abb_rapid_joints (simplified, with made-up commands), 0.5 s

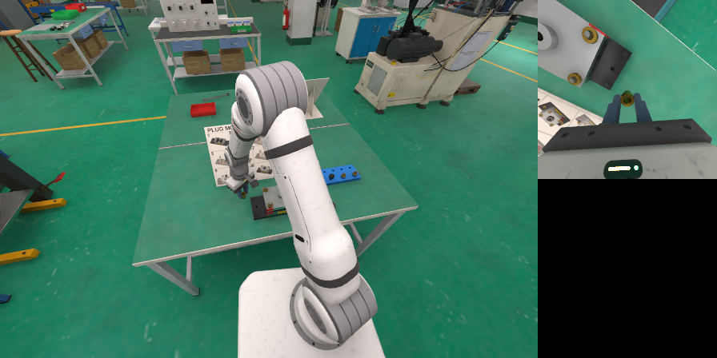R joints -26 36 113 1 31 -19, 502 214 923, 0 1 -100, -70 71 0, 24. Torso joints 574. Base. Camera 1 144 1601, 64 -5 -76, -8 -100 0
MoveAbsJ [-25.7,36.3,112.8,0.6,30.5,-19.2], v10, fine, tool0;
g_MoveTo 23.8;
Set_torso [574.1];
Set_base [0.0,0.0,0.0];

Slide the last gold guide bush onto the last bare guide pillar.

MoveAbsJ [-11.4,28.2,122.3,0.1,29.4,-33.1], v300, fine, tool0;
g_MoveTo 0.7;
